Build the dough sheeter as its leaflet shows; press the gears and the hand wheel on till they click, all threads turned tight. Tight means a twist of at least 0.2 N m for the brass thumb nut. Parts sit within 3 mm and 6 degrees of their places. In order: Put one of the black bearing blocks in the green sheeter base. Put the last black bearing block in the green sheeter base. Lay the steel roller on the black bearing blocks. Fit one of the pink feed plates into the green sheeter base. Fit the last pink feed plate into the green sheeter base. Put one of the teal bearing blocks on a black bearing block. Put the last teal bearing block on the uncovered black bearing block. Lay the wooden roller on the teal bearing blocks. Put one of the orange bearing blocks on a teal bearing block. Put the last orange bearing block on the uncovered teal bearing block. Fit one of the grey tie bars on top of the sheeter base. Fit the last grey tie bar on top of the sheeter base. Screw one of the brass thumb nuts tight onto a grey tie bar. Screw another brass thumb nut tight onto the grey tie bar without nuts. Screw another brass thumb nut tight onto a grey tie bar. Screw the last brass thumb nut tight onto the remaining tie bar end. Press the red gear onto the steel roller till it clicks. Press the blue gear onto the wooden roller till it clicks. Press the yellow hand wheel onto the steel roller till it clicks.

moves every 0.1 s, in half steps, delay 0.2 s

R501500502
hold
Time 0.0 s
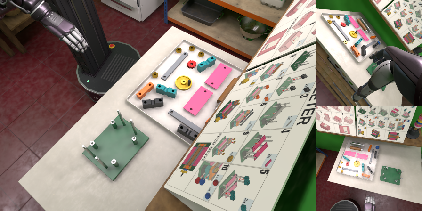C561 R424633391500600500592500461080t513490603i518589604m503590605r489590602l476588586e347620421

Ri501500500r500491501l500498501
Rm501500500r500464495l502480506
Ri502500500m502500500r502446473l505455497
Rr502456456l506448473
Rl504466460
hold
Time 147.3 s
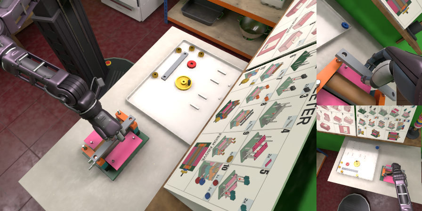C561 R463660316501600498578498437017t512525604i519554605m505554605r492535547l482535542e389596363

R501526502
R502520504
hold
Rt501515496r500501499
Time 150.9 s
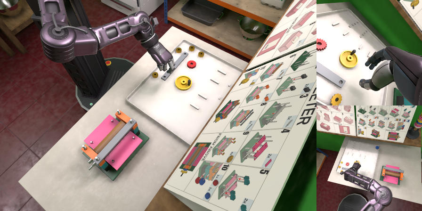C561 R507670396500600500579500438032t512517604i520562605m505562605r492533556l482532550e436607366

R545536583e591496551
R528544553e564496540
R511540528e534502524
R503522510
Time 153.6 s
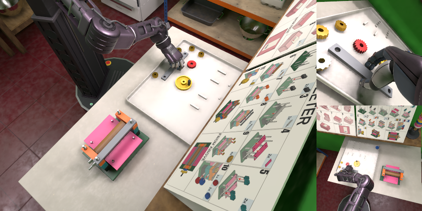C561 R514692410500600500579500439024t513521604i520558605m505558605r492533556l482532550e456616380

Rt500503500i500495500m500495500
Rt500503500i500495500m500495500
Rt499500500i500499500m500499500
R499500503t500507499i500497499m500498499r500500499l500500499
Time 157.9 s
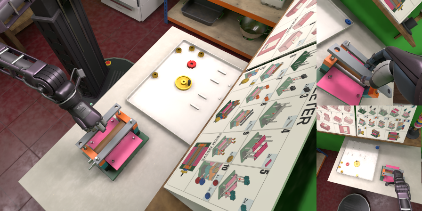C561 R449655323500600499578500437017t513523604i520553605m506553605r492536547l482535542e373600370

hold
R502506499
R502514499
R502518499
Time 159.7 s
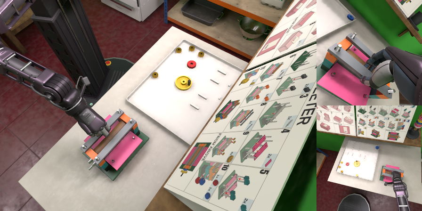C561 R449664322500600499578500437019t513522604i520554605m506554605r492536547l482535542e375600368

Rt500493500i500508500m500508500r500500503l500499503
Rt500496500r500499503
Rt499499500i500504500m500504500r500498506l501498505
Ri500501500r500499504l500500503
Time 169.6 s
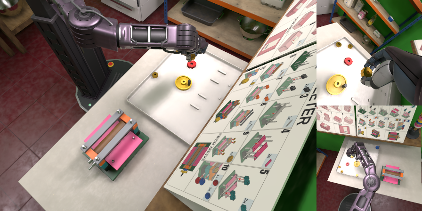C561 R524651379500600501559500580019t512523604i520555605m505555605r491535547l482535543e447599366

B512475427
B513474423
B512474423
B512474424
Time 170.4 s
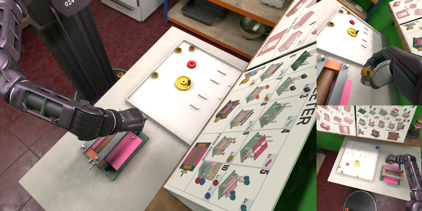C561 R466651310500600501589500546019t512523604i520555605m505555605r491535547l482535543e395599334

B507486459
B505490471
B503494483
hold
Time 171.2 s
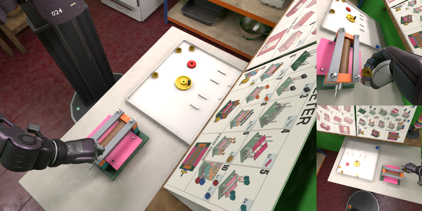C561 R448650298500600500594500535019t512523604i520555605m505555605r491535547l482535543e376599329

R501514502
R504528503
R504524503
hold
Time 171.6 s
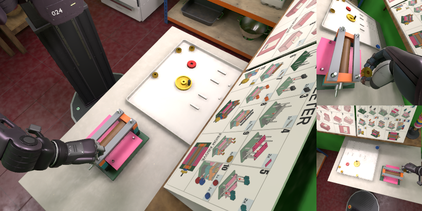C561 R448653298500600500594500535019t512523604i520555605m505555605r491535547l482535543e377601329

hold
hold
Rt502516495i499492498m500491496r500501499
R502498504
hold
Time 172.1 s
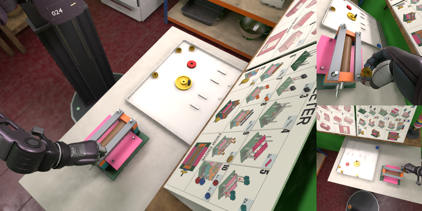C561 R448655298500600500594500535019t512523604i520555605m505555605r491535547l482535543e377602329

hold
R502498504
hold
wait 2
R499506503
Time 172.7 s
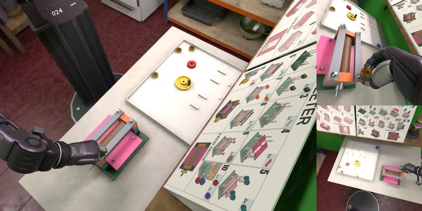C561 R448655298500600500594500535019t512523604i520555605m505555605r492536547l482535543e377602329

R499514503502500499500
R499518503
R502516504
R502518504
R500520504
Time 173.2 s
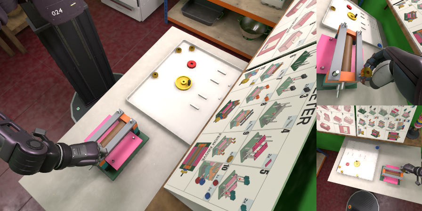C561 R448658298500600501594499535019t512523604i520555605m505555605r492536547l482535543e378604329

R499514503
hold
hold
R510500502498498501500t501513497i499494499m500494498
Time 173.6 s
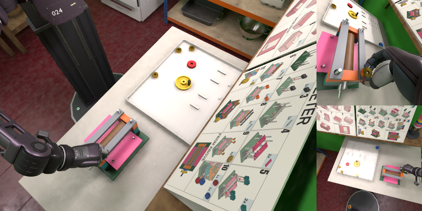C561 R448661298500600501594499535019t512523604i520554605m505555605r492536547l482535543e378605329

R517502503t500504499i500498499m500498499
R514500511497500499500t500499500i500501500m500502500
R510502520t499499499i500504500m500505500
R511502523
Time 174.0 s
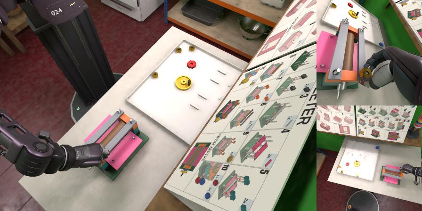C561 R449661298500600500593500536023t513518605i520553605m505553604r492536547l482535543e380605329

R507500523i500503500
R477498511t502507499
R449498500t502510499e452492501
R461498492t502507500i500501500r500500501
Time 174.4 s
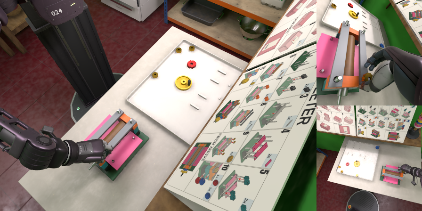C561 R449661301500600500593500536030t511515604i520557605m505558604r492536547l482535543e376605329

R493498490t501502500l500499502
R509502482t500500501m499493499
R508500476m499492498r500500501
R507500474m499491498r500500501
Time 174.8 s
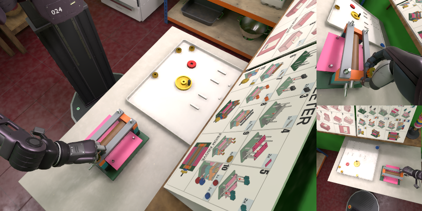C561 R446661299501600500593499536028t513520604i520559605m506564606r492536548l482534545e374604329

R507500474m499489498
R501500475m499490498r500499501
R497500479i498493499m500493498
R519500502i498491499m500499500
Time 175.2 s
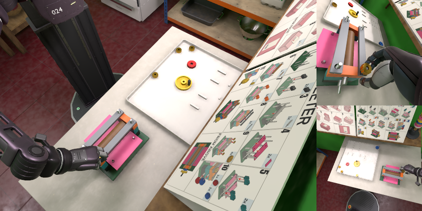C561 R447661295501600500593499536027t513520605i521565606m505555604r492536549l482534545e380606330

R541500525i498488499m501504501
R531498532i499490499
R504496522i500499500m500504501r500500502l500500501
R491496522i501503500
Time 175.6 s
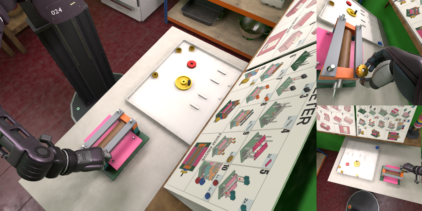C561 R451661296500600500594500535027t511516605i519555605m505556605r492535549l482534545e383606330

R494498525t504505499m500501500
R502498528t506506499l501500501
R505498524t507508499
R477496513t506511499e473492495
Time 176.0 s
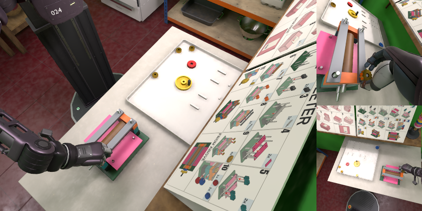C561 R450661300500600500594500535032t509513605i520558605m505558605r492535551l482534546e378605329

R450496498t504512498e453492500
R460498491t501507499r500499500e472496498
R493498490t498499500r500500501l500500501
R510502484t497496501m500493499r500500501
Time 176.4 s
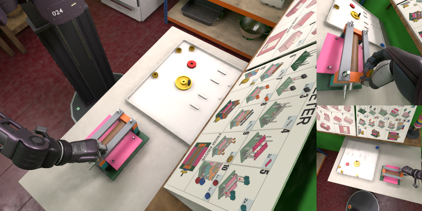C561 R444661301501600500593499536025t515524603i520558605m506564606r492535551l482534547e372604329

R508500476m499492498r500500501
R507500472m499492498
R507500474m499490498l500499501
R500502473m499490498
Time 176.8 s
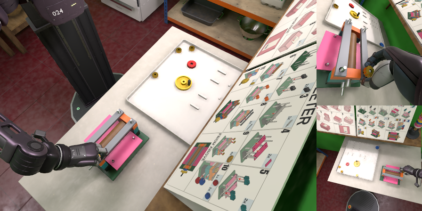C561 R447661297501600500593499536029t513520604i521563606m505562606r492535552l482534547e377605329

R497502479i498494499
R519500502i498491499m500499499
R542500526i498488499m500504501
R531498532i498490499
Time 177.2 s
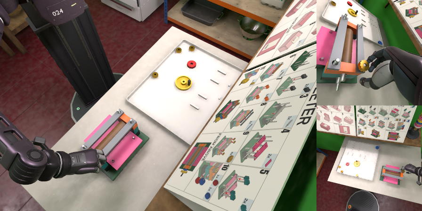C561 R448661294501600500593499536026t513520604i520564606m505554604r492534553l482533548e382606330

R504498522i500499500r500500501
R490498520i501503500
R494498525t505505500
R502498528t506506500
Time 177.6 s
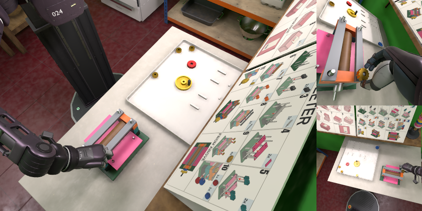C561 R450661298500600500594500535029t508516605i520557605m505558605r492534553l482533548e380605329

R505498524t507508499
R477498513t506511499
R451498499t504512498e453494503
R460500491t501508499e471494501
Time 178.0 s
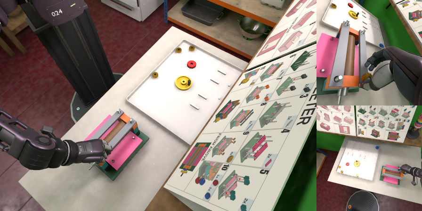C561 R449661301500600500593500536028t514517605i520558605m505558605r492534553l482533548e376605329

R492500488t498499500r500499501l501500501
R507502483t497496500m500494498
R508500476m500493498
R508500471t499498501m500492498
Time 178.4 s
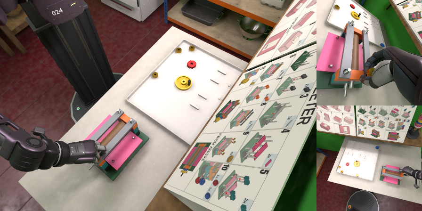C561 R445661299501600500593499536027t513522604i520558605m506564606r492534554l482533549e374604329

R507500474m499490497
R500500473m499491498
R497500479i498494500m500493498
R519500502i497491499m500499500
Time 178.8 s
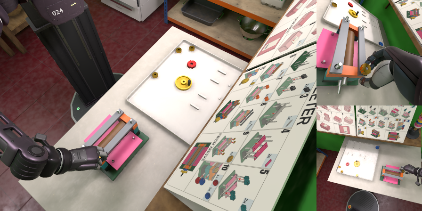C561 R447661295501600500593499536028t513520605i522565606m505556604r492533554l482533549e380605329

R542502526i498488499m500503501
R531500532i499490499m500504502
R505498524i500499500m500503501
R490498520t502504499i501503500m500502500
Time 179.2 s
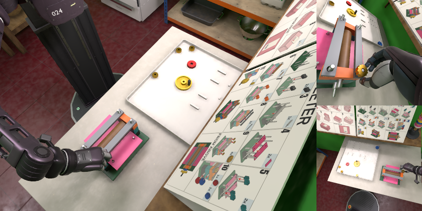C561 R451661296500600500594500535027t511516605i519556605m505557605r492533554l482533549e382606330

R493498526t504505499m500501500
R502498528t506506499
R505498524t507508499
R478498510t506510498e473492500
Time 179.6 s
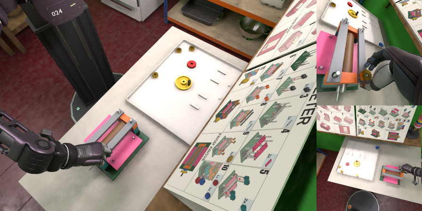C561 R450661300500600500594500535032t509513605i520558605m505559605r492533554l482533549e378605329

R450498498t504512498
R460498491t501507499
R493498490t498499501r500500501
R510500484t497496501m500493498
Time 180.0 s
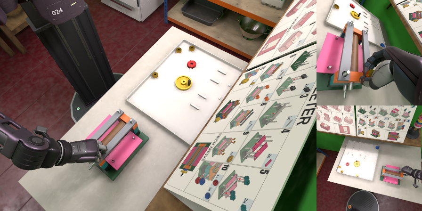C561 R444661301501600500593499536025t516524603i520558605m505564607r492533554l482533549e372604329

R509500478m499492498
R508500471m499492498
R507500472m499490497
R500500473m500491497
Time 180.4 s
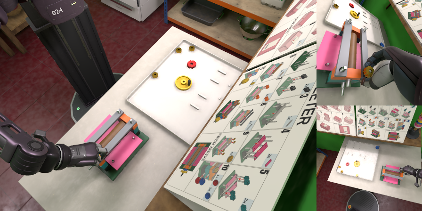C561 R446661297501600500593499536029t513520604i521562605m505563606r492533555l482533549e377605329

R497500479i498493499m500494498
R517500503i498491499m500500501
R542500526i498488499m500503502
R541500529i498490499m500504501
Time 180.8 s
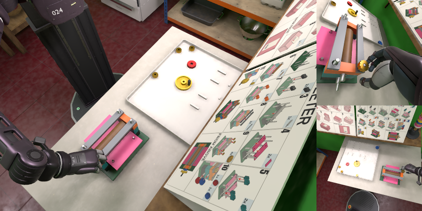C561 R449661294500600500594499535025t513520604i520560605m505555604r492533555l482533549e382606330

Ri500499500
Ri500503500m500502500
Rt502508499
Rt503509499
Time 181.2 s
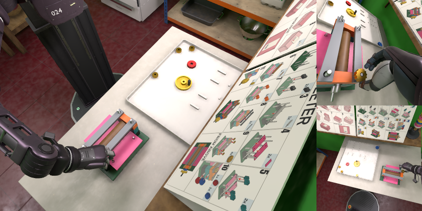C561 R452661297500600500594500535031t511514605i519556605m505558605r492533555l482533549e383606330

R499498507t503511499
R492498511t504512499
R487498515t504513499i501500500
R489500523t506512499e474492497
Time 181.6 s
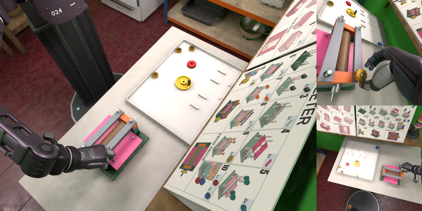C561 R451661297500600499594500535029t509517605i519558605m505559605r492533555l482533549e382606330

R496500529t508511499
R509498531t509512498
R495498522t509514498
R463498507t506515497
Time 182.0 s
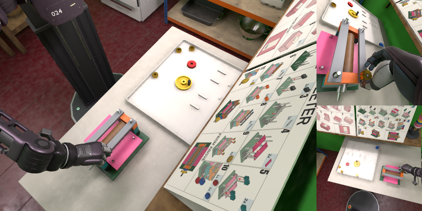C561 R449661300500600500594500535031t512515605i520558605m505559605r492533555l482533549e378604329

R452498492t501512497
R475500490t498499500
R503500488t496492501m500496499
R510500480t496491502m499493499
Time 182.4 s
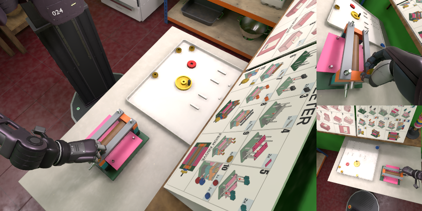C561 R444661301501600500593499536019t517530603i520558605m506565606r492533555l482533549e372604329

R509500473m499492498
R509500473t498497501m499491498
R505500473i499498500m499490498
R495500476i498495500m500492498
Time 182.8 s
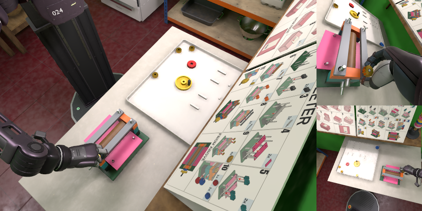C561 R447661296501600500593499536028t513520605i522563606m505560605r492533555l482533549e378605329

R504500489i498493500m500495499
R532500516i498489499m500502501
R541500529i498488498m500504501
R520498528e496492500
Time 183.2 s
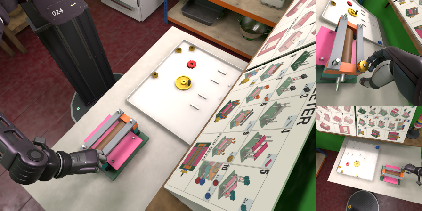C561 R449661294501600500594499535024t513520605i520561606m505554604r492533555l482533549e382606330

R497498521i500501500l500500501e479490499
R489498523t503505499i501503500m500501500
R497498526t505506499i501504501
R507498528t507507499
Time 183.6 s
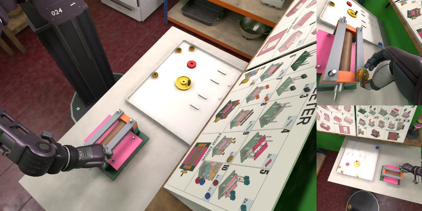C561 R450661298500600500594500535029t508516605i519556605m505558605r492533555l482533550e379604329

R494498519t507509499
R461498506t505512499
R451498495t502511498
R475498490t499502500
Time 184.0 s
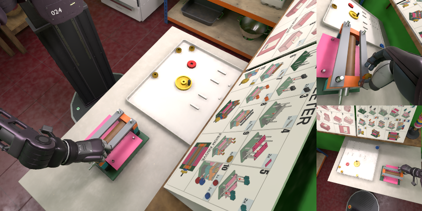C561 R446661301500600500593500535024t515522604i520559606m505559605r492533555l482533550e375604329

R503500488t498497500
R510502480t497496501m500493499
R509500473m499492499
R508500471m499491498
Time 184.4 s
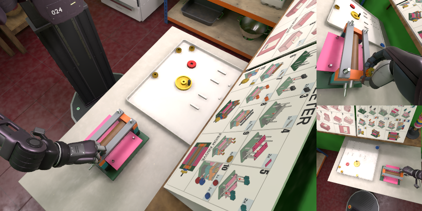C561 R446661298501600500593499536028t513521604i520560606m506565607r492533555l482533550e375605329

R505500473t500499500m499490497
R495500476i499494499m500492497
R505500491i498492498m500495498
R535500517i498488498m500502501
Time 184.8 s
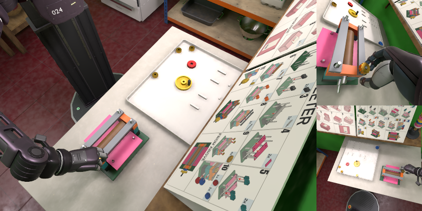C561 R447661294501600500593499536028t513520604i521567606m505555604r492533555l482533550e380606330

R541500529i498487498m500504502e517492498
R518498527i500495499
R494498521i500502501
R491498522t503505500i501504501m500501500
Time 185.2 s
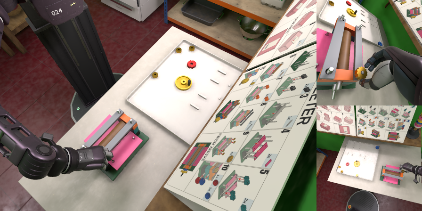C561 R451661297500600500594500535027t509516604i519555604m505558605r492533555l482533550e382605329

R497498526t505506500
R507498528t506507500
R494498519t506509499
R461498506t505512499
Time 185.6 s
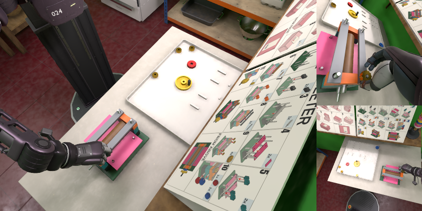C561 R450661301500600500594500535033t512513605i520558605m505558605r492533555l482533550e378604329

R451498495t503511498
R476500492t500502500
R505500487t498497500
R510502480m500493498
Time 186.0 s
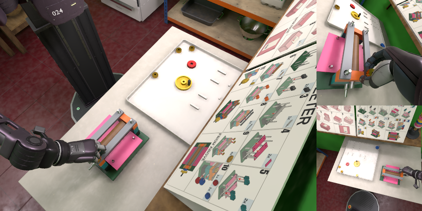C561 R444661301501600500593499536024t515524604i520558605m506565607r492533555l482533550e372604329

R509500473t498497500m499492498
R508500471m499491498
R505500473m499490498
R496500473m499491497
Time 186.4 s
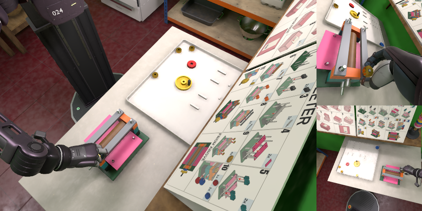C561 R446661297501600500593499536029t513521604i522562606m506562606r492533555l482533550e378605329

R506500488i498493499
R533500517i497489498m500501500
R539498530i497487498m500504501
R518498529i499494499m501505502e498490496
